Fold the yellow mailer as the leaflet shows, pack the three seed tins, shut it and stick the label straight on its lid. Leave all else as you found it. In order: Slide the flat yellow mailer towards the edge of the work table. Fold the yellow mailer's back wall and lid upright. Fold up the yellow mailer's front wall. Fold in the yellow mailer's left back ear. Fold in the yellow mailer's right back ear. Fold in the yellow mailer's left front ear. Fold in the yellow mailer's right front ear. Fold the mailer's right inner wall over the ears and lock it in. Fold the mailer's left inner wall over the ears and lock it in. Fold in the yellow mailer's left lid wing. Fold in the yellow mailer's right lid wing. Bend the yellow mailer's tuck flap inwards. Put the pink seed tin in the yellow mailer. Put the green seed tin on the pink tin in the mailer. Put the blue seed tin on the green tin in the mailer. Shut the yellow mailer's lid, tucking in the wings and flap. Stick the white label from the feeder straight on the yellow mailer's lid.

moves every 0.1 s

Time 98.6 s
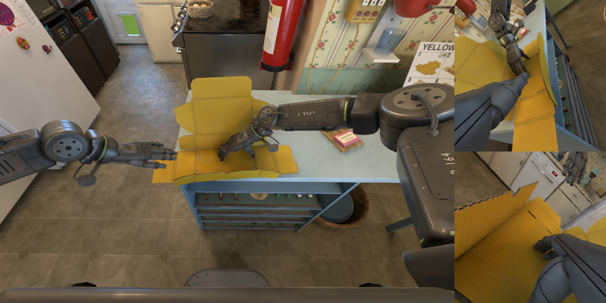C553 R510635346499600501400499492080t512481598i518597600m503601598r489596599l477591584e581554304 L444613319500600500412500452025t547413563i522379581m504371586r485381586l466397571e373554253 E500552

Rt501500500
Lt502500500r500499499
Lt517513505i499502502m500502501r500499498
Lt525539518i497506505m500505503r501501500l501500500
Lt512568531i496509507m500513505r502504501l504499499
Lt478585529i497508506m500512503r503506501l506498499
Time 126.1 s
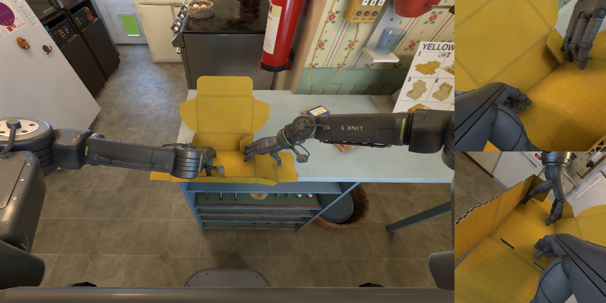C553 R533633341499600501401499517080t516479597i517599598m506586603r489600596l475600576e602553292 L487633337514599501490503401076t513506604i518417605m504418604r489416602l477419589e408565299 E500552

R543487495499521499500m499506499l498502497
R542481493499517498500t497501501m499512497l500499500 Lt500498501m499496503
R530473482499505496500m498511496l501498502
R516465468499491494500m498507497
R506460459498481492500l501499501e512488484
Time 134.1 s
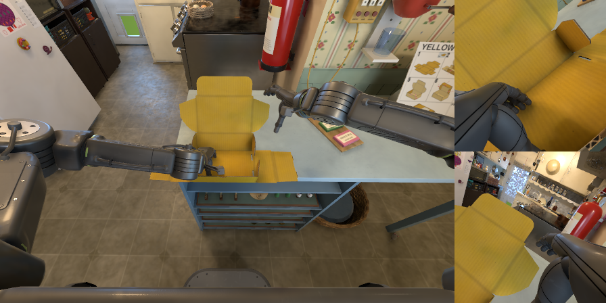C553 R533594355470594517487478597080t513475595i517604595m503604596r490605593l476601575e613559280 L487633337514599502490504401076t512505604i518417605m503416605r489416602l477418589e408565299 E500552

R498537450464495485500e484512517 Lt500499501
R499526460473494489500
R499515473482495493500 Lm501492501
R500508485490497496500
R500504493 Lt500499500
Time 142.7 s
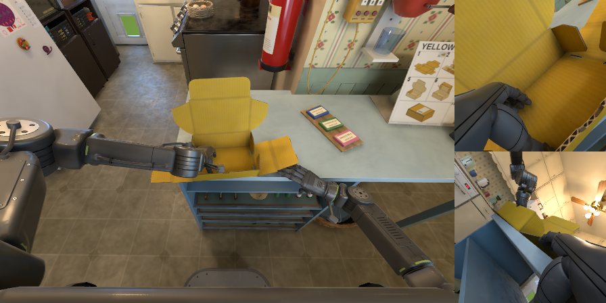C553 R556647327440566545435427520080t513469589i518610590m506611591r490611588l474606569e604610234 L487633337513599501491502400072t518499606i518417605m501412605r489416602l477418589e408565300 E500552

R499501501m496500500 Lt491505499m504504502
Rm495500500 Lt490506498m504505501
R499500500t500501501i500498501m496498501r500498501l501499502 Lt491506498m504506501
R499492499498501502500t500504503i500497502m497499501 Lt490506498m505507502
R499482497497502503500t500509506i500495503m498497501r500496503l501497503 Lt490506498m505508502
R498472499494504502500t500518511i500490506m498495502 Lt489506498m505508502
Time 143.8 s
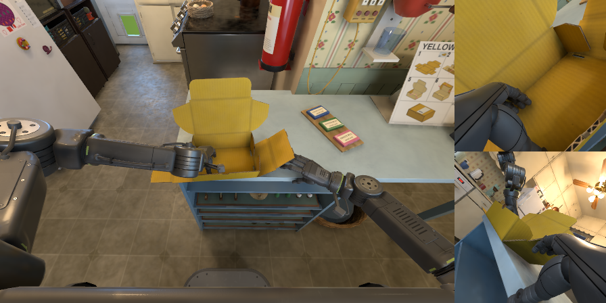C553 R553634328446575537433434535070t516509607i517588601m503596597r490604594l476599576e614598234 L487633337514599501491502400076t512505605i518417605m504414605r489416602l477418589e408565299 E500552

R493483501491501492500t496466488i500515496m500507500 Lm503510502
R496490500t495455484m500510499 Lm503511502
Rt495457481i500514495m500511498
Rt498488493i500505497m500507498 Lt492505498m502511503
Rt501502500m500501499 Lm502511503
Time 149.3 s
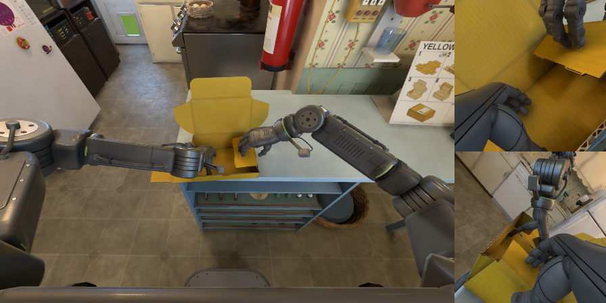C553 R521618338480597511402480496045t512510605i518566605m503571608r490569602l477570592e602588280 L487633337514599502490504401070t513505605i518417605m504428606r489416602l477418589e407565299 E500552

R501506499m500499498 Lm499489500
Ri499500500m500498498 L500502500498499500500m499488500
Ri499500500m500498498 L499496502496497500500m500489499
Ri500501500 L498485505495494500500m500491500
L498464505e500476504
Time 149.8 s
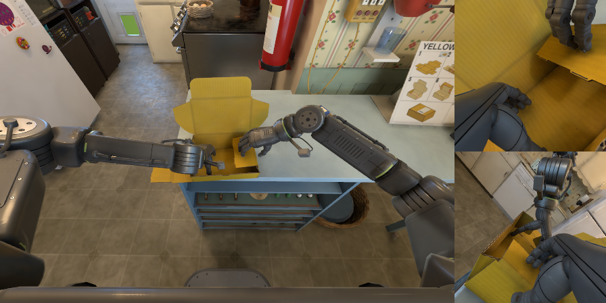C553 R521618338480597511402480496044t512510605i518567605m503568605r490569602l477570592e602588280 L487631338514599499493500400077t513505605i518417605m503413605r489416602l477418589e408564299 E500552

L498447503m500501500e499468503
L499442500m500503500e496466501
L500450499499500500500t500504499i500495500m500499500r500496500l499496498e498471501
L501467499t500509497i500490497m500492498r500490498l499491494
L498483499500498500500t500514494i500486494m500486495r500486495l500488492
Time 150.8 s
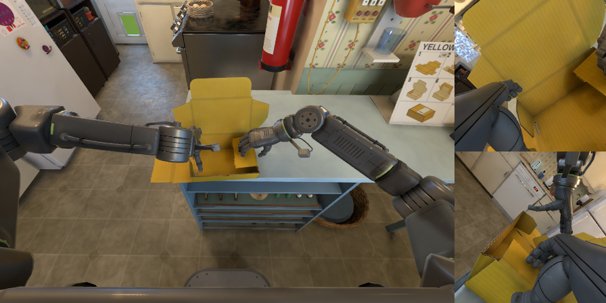C553 R521619338480597511402480496045t512510605i517568605m503568605r490569602l477570592e602588279 L479615337513599506514504401081t513530590i518391590m503389591r489390588l475398573e404552297 E500552

Ll499497496e505492503
hold
Le506493504
Ll500499499
Ri501500501 L500501499500500500500
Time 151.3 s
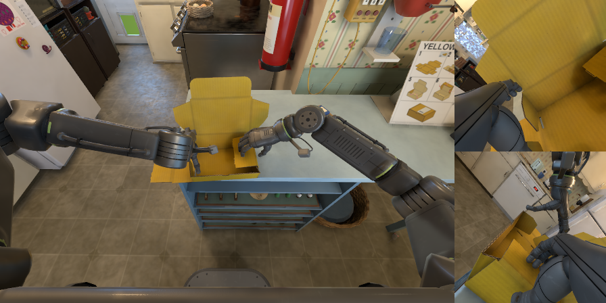C553 R521618338480597511402480496045t512510605i517569605m503569605r490569602l477570592e602588279 L477616337512599508519506402081t513531589i518390589m503389591r489389588l474394569e404548298 E500552

L500501499
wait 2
Ri500499500
Rt500499500i501500500m500501500l500501500
R504504498499501500500t500494500i500506500m500506500r500505500l500506499 L501504497497500499500
R508501496498502502500t500498500i500502500m500502500r500502500l501503500 L501507495492500498500
R513498496498502505500t500495500i500507500m500504500r500505500l500504500 L501510493489500498500
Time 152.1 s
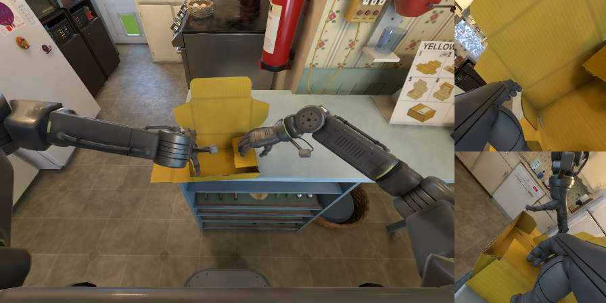C553 R521618338479597510402480497052t512507605i517573606m503572605r490572602l477574591e602588279 L477616336513599506519503402081t513531589i518390589m503389591r489389588l474394569e404548297 E500552

R517494497499502509500t500496500i501505500r500502500l501499501 L501510492489500498500
R519493498500501512500t500493500i501509499m500507500r500507500l500505498 L501509491491500498500
R519494498500501512500t500494500r500504500l500505498 L502507491
R518495499500501511500t500494500i500504500m500509500r500506500l499506497 L501505492
R517497500500501509500t500493500i499504501m501511500r500507500l499506497 L501505493500500500500m501502501
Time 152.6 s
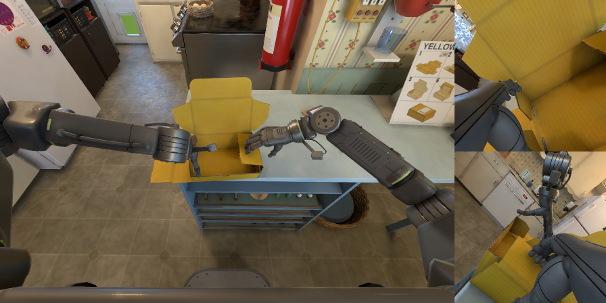C553 R527616337467594510406467498069t512499605i518582605m503580605r489579602l477578591e607589273 L477619334515599496519493402081t513531589i518390589m503387589r489389588l474394569e403549297 E500552

R513499500m501510500l499506497 L500506495502500501500m501503502e505501504
R508500500500500504500m500503500 L500506496503500501500e508502505
Rm500497500 L500508495504500501500m500503503e508504505
L501511493505500501500i500500501m499504503l500501501e507508505
Ri500500499m500497500 L501513491505500502500t500498501i500501501m499503502r500501501e506513505
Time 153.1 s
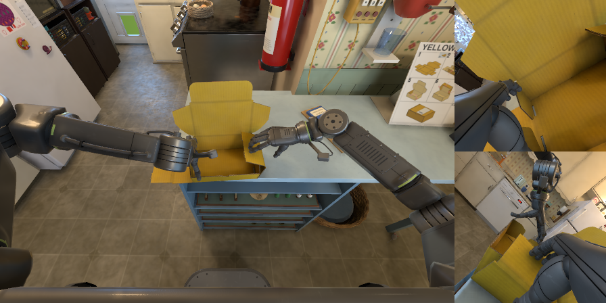C553 R530616338461592510408461498078t512494605i518585606m504586605r489585602l477581589e608590271 L477621332514599501520498402081t513531589i518390589m504388590r489389588l474395570e404550298 E500552

Ri500500499 L500513492505500502500t500493505i500504503m499504503r500503503l501503503e506513505
Ri500500499 L500511495504500501500t500486509i500508505m500506504r500505505l501504504
Ri500502498 L499507499t501475513i499514507m500510505r500505504l501503504
Ri500503497 L498504502t501478510
Ri501504497 L497501505t500487506i500504502m500505503
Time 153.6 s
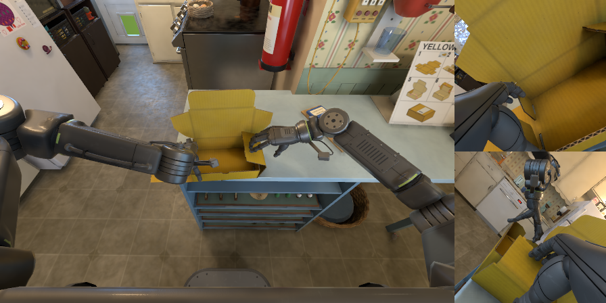C553 R530615338461592510408461498077t512494605i517583606m504585605r489585602l477582589e608590271 L477622332513599507520504402081t514514600i517404597m504395593r489395593l475398574e405551299 E500552

Ri501505496 L497501506t499495502m500503502r500502502l501502502
Ri500503499 L497501506t498503499i500497500m499501503r500503502l501503503
Ri500500502 L498500504t499509496i500496499r500504503l501503503
Ri500498502 Lt499507497i500498500m499502503r500504503l500504503
Lt500501499i500501501m500503503r500504503l500504503
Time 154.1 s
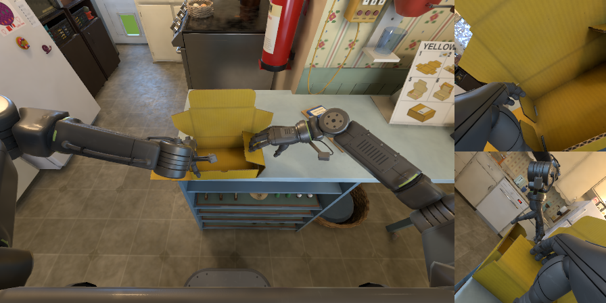C553 R530615338461592510408461498079t512494605i518587605m504585605r489585602l477582589e608590271 L476621334513599507520504402081t513515600i517400597m503397595r489399596l476403578e404551298 E500552

Lt500497501i500503502m500504503r500503502l500503502
Lt500495502i500504502m500504503r500503501l500501502
Lt500494502i500504502m500505503r500502501
Lt500493503i500504502l500501501
Lt500493503i500504502m500506503r500501501l500502501
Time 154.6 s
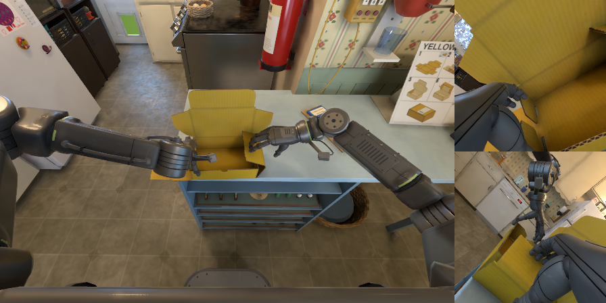C553 R530615338461592510408461498078t512494605i518585605m504585605r489585602l477582589e608590271 L476621334513599507520505402081t513510602i517406600m504398597r489403598l476406581e404551298 E500552

Lt500493502i500504502r500502501l500502501
Rm499500500 Lt500492502i500504502m500507504r500502501l500502501
Lt500491502i500505502m499508504r500503502l500502502
Lt500490501i500505501m499509504
Lt500490501i500505502m499510504r500503502l500502502
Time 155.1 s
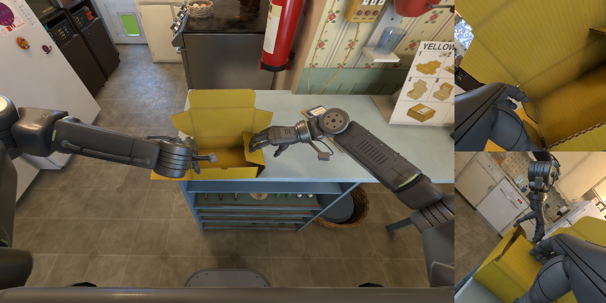C553 R530615338461592510408461498078t512494605i518585605m503585605r489585602l477582589e608590271 L476620334513599508520505402081t513502604i517413603m504399598r490406600l477409583e404551298 E500552

Ri500497500m501499500l500499501 Lt500485502i500509504m499516507r500504502l500504502
R496504499500501502500t500504500i500495500m501495500r500496500 L499504501499501500500t500490502i500505503m499515506r500502501l500502501
R491507499500503506500i500494500l500498501 L497505504499503500500t500503499i501496499m499510504r500498499l500498499
R487510499500503509500t500504500i500494500m500495500r500496500l500497501 L497505506499503500500t500514496i501487495m499505502r500494497l500494496
R484512499500503510500t500504499i500495500m500495500r500496500 Lt500515495i501487495m499503501r500494497
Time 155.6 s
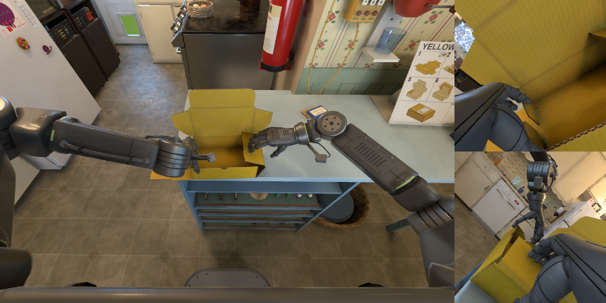C553 R528617338457590510410457500068t512498605i518579605m504580605r490581602l477580590e607592270 L476620335513599509518506402081t513506603i518413604m504403601r490407601l477408583e403550297 E500552

R483511499500502509500t500504500i500494501m500495500r500496500l500498501 Lt500513495l500498498
R483510499t500504500i500495500m500495500r500495500l500495502 L499506500t500506498m499500501r500499499l499498498
R485509499500500501500t500505500m500495500r500495500 L499506500498500500500t500501499
R488508499500500495500i500498500m500496500r500495500 Lt500499500
R491508499500500489500t500504500i500498500m500497500r500496500l500497500 Li500499500
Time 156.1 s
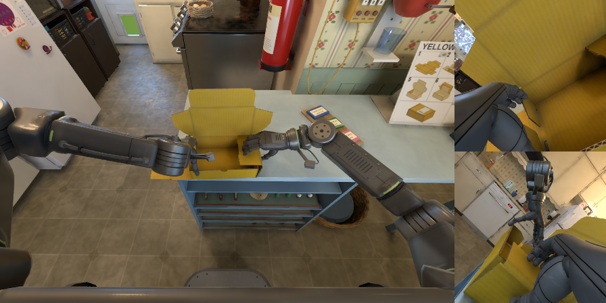C553 R522620338452587511413451501054t512505604i518572605m504572605r490573602l477574592e603596271 L475620336513599509517507402081t513518599i518405601m504404601r489403599l477408583e403550297 E500552

R494508499500500485500t500505500i500496500m500499500r500494500l500495500 L500506499m499499502
R496509499500500482500t501507500i500495500m500499500r500494500l500495499e492487522
R497509499500500481500t501508500i500494500m500498500r500494500l500495500
R496509499500500480500i500494500m500497500r500495500l500496500
R496509499500500480500m500497500
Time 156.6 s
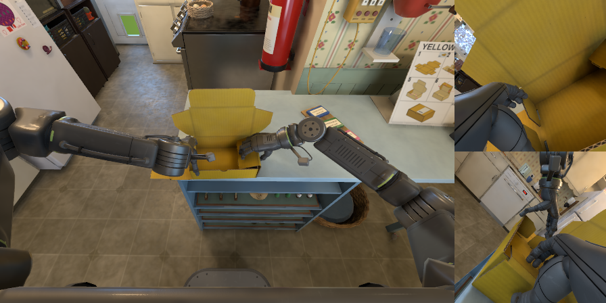C553 R521623338472595510404472501045t513510604i518567605m504569605r490565602l477566592e603591276 L475620336513599510517507402081t513517599i518404601m503403601r489403599l477408583e403551297 E500552

R496509499500500482500t500501500i500499500m500499500r500501500l500500499
R497509499500500485500t500498500i500502500m500502500r500503500l500502500
R498508499500500490500t500498500m500501500 Lm499501501
Rm500501500r500501500
hold
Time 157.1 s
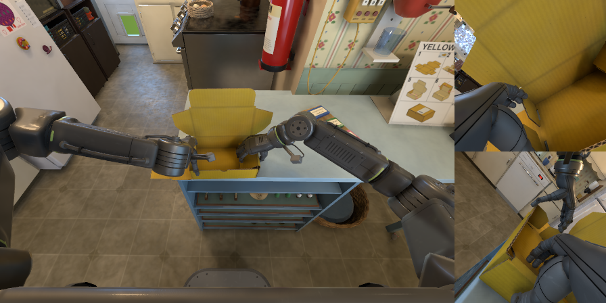C553 R520626338490599510401490501046t513509605i518568605m504569605r490566602l477567592e600589281 L476620336513599510517507402081t513517599i518404601m503403601r489403599l477407582e403551297 E500552

R500502500 Lm499501502
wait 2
L499506501498501500500t500499501i500502501m499503502r500501501l500501500
R500502499 L499506502499501500500t500496502i500504502m500503501
R500505500 Lt500489504i499508503m500504501
R500510500500501501500t500501500r500502500l500502500 Lt500482504i499510503m500505501r500507503l499503502
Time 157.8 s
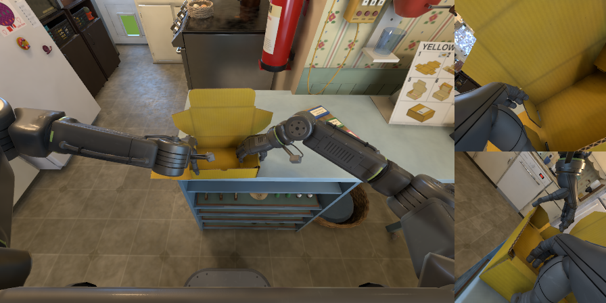C553 R520626338490599510400490501047t513509605i518569605m504570605r490566602l477567592e600589281 L475620337513599510516508402081t513515601i518408603m504405601r490404599l477410584e403551297 E500552

R501514501i500499500m500499500l500503500 L499506500
R503515500t500503500i500499500m500497500r500499500l500500499 Lt500490502i500504501
R504514499501500498500t500506500i500497500m500499500r500496500l500496500 Lt500495502i500502502m499507504r500504501l500501501
R505512499501500496500t500508499i500496500m500499500 Lt500498502i500499501r500503500
R505509499t500508499i500495500m500498500r500496500l500496500 Lt500500501i500498500m499506503
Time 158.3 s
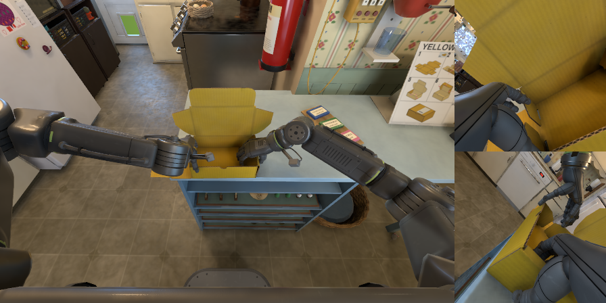C553 R521631338491599511400491502040t513515604i518567605m504568605r490565602l477566592e600590280 L475620337513599510516508402081t512507603i517415605m504404602r490413602l477414587e403551297 E500552

R505506500500500497500t500506499i500495500m500497500r500499500l500497500 L500506499t500501499r500501500l500501500
R505503500500500497500t500505500i500495500m500496500r500499500l500497500 Lt500501499r500501500
R505500500t501506499i500495499m500496499r500498500l500497500 Lt500501500i500499500l500501500
R505498500500500497500t501507499i500494499m500496499l500497500 L500506498498500500500t500502500i500499499r500501500
R505497499500500497500t501507498i500493499m500496499l500497500 Lt500504499i500494497m499502501r500491497l499492495
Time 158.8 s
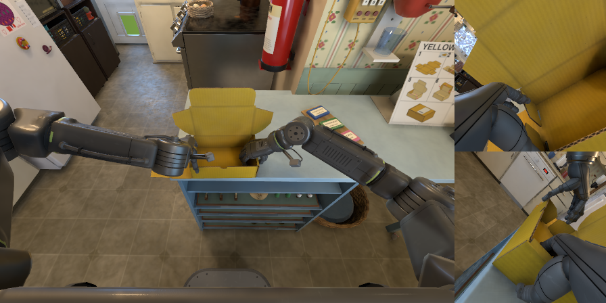C553 R523632338495599511400494501026t513523603i518562605m504563605r490562602l477561592e600590280 L475620337513599511516509402081t512510603i517414605m504404602r490414602l477416587e403551297 E500552

R505497499500500495500t500507499i500492499m500496500r500498499
R505497499500500495500t500507499i500492499m500496500r500498499l500498500 Lt500504498r500493498l500494497
R503498499500500496500t500507499i500492499m500496500l500497500 Li501494497m499502501l500498499
R502498499t501507498i500492498m500496499r500499500l500496500 Lr500499500
Rt501508497i499491498m500496499l500496500 Lm499503502
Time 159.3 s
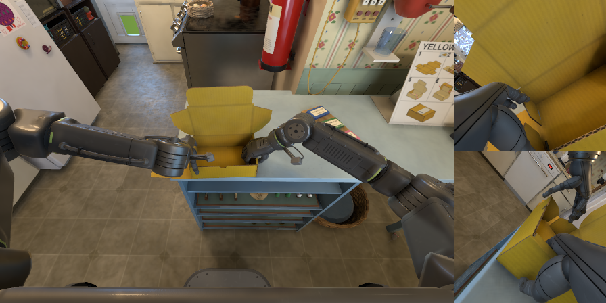C553 R524631338500599511400500501012t513531602i518555604m504557604r490560601l477557592e600588281 L475620337513599511516509402081t513515601i518410604m504404601r490405600l476408583e403551297 E500552

R501500499500500499500t501509497i499492498m500496499r500499500l500497500
R500501499t501509497i500493498m500496500r500499500l500498500 Li500496498
Rt501510497i500492498r500498500l500498500 Lm500504503
R499504499t501511496i500491498m500497500l500498500
R500507499t501513495i499491497m500496499l500498500 Lm500505503
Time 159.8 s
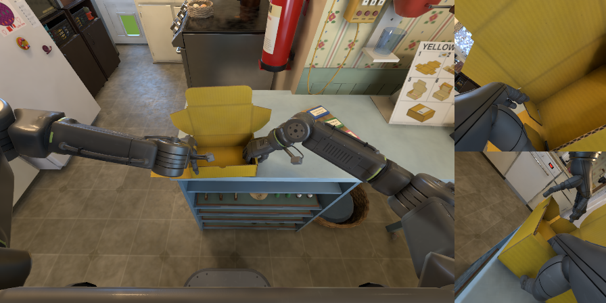C553 R524631338501599511400501501005t513534602i518551604m504553604r490558602l477553592e600588281 L475620337513599511516509402081t512515601i518409603m503404602r490405600l476408583e403551297 E500552

R500509499t502514494i499490497m500496499r500498500l500498500
R500510499t502516493i499490496m500496498l500498500 Lm499505502
Rt502517492i500489496m500495498r500498500 Lm499505502
R499505499t502519491i500488496r500498500l500498499 Lm499506502
Rt502520491r500498500
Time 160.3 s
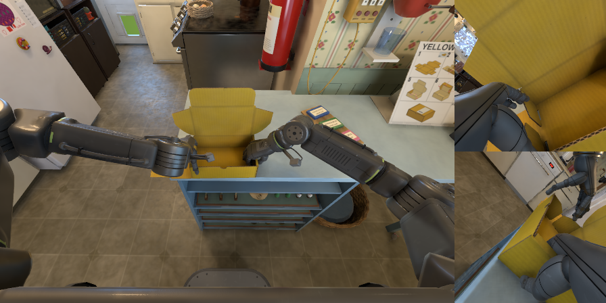C553 R524633338500599511400500501004t513534602i517550604m503551603r490555601l477551591e600589281 L475620337513599511516509402081t512515601i518409603m504404602r490405600l476408583e403551297 E500552

Rt503521490i500487495m500494498r500498500
Rt503522489r500497500l501499500
Rt503523488i499487495 Lm498507502
Rt502518491i499490496m500496498 Lt500502499i500494497m498505502r500499499l500499499
R500502499t501506498i500496499m500499500r500501500l499500500 L500507499496501500500t499505497i500492495m498501499r500495497l500496496
R500501499t500499500i501500500m500501500r500502500 Lt499505497i500493495m499500498
R500499499t500499500i500501500m500501500r500503500l500501500 L500507500496501500500t500504498i500494496
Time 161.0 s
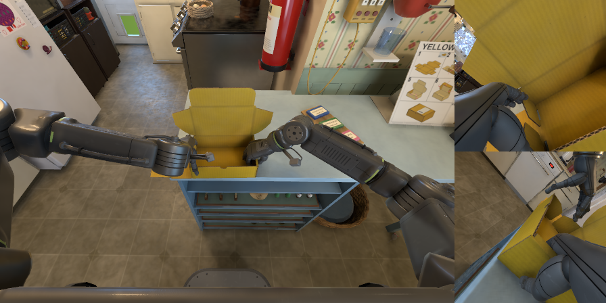C553 R524633339500599511400500501006t513532603i518550605m503551604r490553602l476551592e600589281 L475620337513599510515508402081t512519599i517405602m503403600r489401597l476405580e403551297 E500552

R500496499t500501500r500501500 Li500496497m499500500
R499485499500501500500t500501500r500501500l500501500 Li500497497m499499501l500499500
R498474500t500499500i500502500m500503500r500503500l500503500 Li500497497m499498501
R498466500500502500500t500491500i500508500m500509500r500507500l500508500 Li500497497
R499462500t500487501i500510500m500510501r500506500l500509500 Li501497497m500498501
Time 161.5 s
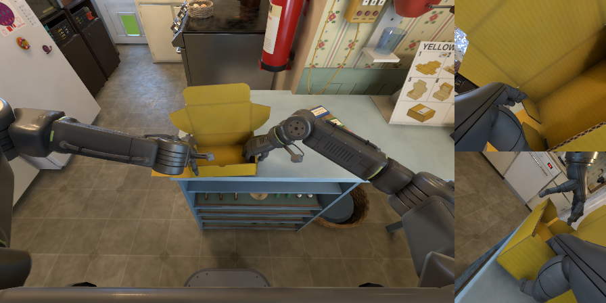C553 R524627338501599511400500502015t513528603i518556605m503556604r490558602l477556592e600587282 L475621337513599509515507401081t512521598i517404601m502400599r489400597l476403579e403551297 E500552

R500461499t500487501i499508500r500503500 Li501497497
R502463499499500500500t500492501i499505500m500502501r500501500l500504500e496483514 Li500497497
R511472503496500498500t500492500i499505500m500503500r500503500l500504500e497479515 Li500497497
R520484508493500497500i500501500m500502500e497477515 Li500497497m500502502
R520499508493500497500t500499500i500499500m500501500e497480513 Li500497497
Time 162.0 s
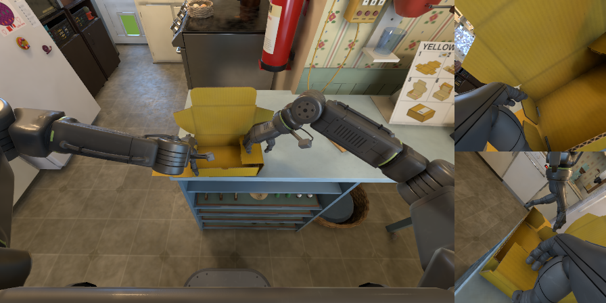C553 R526614339502600508400502503041t513512604i517566605m503565605r490563602l477565592e602580285 L475621337513599509515507401081t512521598i517404601m503399599r489400597l476403579e403551297 E500552

R514509505495500498500t500503500l500501500e496487510 Li500497497
R506514501e494495508 Li500497497m500502502
R502515500i500499500 Li501497497
R501513499 Li501497497m500503502
R501513499 Li500497497
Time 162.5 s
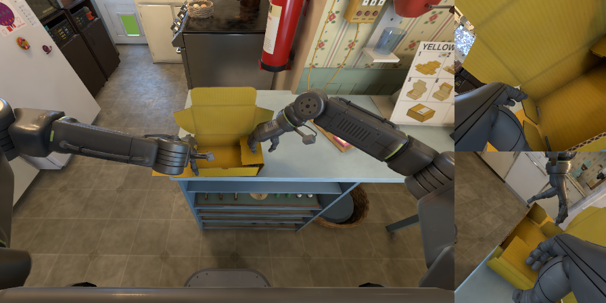C553 R529616341503600504400503503036t513514604i517564605m503564605r490564602l477566592e603576286 L475621337513599509515507401081t512521598i518404601m503399599r489400597l476403579e403551297 E500552

R502513499i500500501 Li500497497
R502513499 Li500497497
Li500497497m500504502
Rm501501501 Li500497497m500505502
Rm501502502 Li500497497
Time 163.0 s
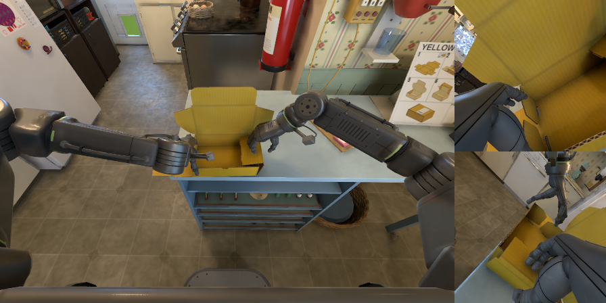C553 R529617341502600504400502503035t513515604i517563605m503563604r490564602l477566592e603576286 L475621337513599509515507401081t512521598i517404601m504399599r489400597l476403579e403551298 E500552

Ri501501501 Li500497497
R503512499500500498500t500497500i500505501m500506502r500504500l500504500 Lt500498501i501498498m499507503r500501501l500501501
R502509499502500504500t500496500i500508501m500508502r500505500l500505500 L501505502i501498498
R502506500504500511500i500509501m500509502 L501505504t500497501i500501499m499507503r500504502l500503502
R501503500505500517500i500508501m500508502 L500505505i500502500m499503501l500503502
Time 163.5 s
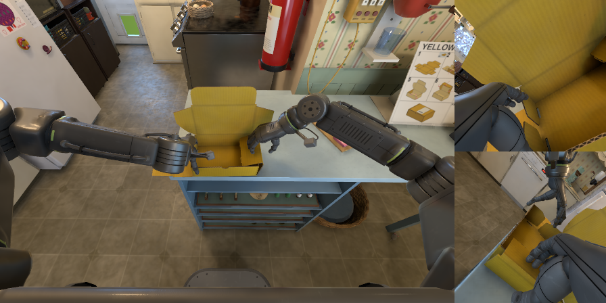C553 R529618341495600506400495503046t513511604i518570606m504570606r490568602l477570592e604577284 L475620338513599510515508401081t512518599i517407602m504402600r490402598l476405581e403551297 E500552

R500497501506500520500t500498500i500502500m500506501r500502500l500501500 L499505504499500500500t500494502i500503500m499502501
R499496500505501521500t500493500i500504499m500509499r500507500l500506499 Lt501489504i500504500m500502501
R499498500503501521500t500493500l500506499 Lt501501500i500495497m500502502
R499502499502501521500i500503500m500503499 Lt501503499m500502503
R498504500501501521500t500497500i500502500m500498499r500502500 Lm499502503
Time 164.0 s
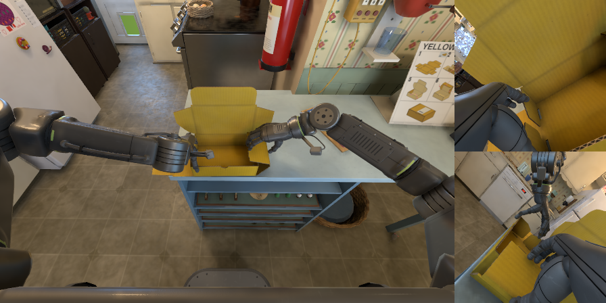C553 R528616342468594511405468502060t513504604i518575605m504579605r489575602l477577591e608583277 L475620339513599510515508401081t513516600i517409603m504403601r490404599l476407581e403551297 E500552

R495506501501500520500m500497500l500501500 L500505499m499503503
R491508502501500518500t500502500i500497500r500498500l500498501
R488509502500500514500t500507500r500495500l500495501
R486508502500500510500t501522499i499490500m500495500
R487508502500500502500t502535494i499483499m500491499
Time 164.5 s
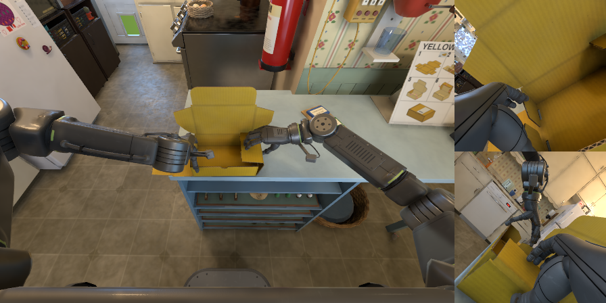C553 R524619343450586511414450502044t513514604i517568605m504574605r490571602l477572592e605591274 L475620339513599511515509402081t513517599i517408603m504403601r490404599l476407581e403551297 E500552

R488507502500500495500t503535491i499483498m500491499e486499517 Lm499503503
R491507502500501489500t501520494m500493499r500499500
R493507501500501485500t500508498m500493500r500497500l500498500 Lm499507503
R495508500500500482500t500498501i500499500m500501500r500499500l500499500 Lm499510503
R495508499500500480500t500494502i500503501m500505501r500502500l500501500 Lm499512503
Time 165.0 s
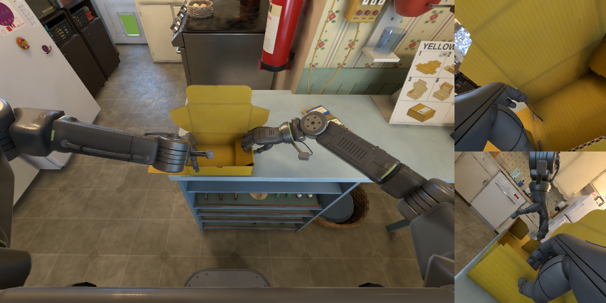C553 R521621343464593511407463502021t514528602i517560605m504565604r490569602l477571592e603588278 L475620339513599511515509402081t513517599i517408603m503398601r490404599l476407581e403551297 E500552

R495508499500500480500t500495501i500505500m500507500r500504500 Lm499513503
R495509499500500480500t500500501i500499500m500501500r500499500l500499500 Lm500514503
R496509499500500483500t500501500i500498500m500499500r500499500l500499500 Lm500515503
R498508499501500486500t500498500i500501500m500502500r500502500l500503500 Lm500515503
R499507499501500490500t500495500i500506500m500506500r500505500l500505499 Lm500514503
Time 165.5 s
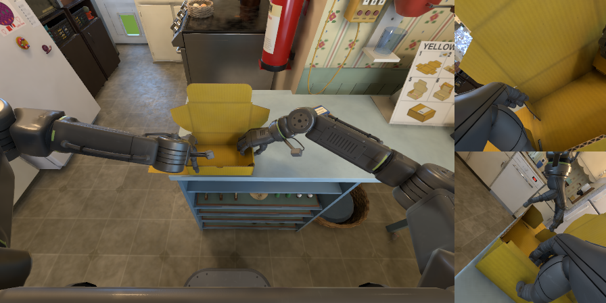C553 R520625343486598511401485502031t514523603i517564605m504570605r489572602l477574592e601583283 L475621339513599510515508401081t513517599i517407603m503412603r490404599l476407581e403551297 E500552

Rt500494500i500507500m500504500r500503500l500503500 Lm500501500
Ri500505500m500501500r500499500l500499500 Lm501493499
Rt500499500m500497500r500497500 Lm501491498
Rt500501500m500496500r500496500l499498500
hold
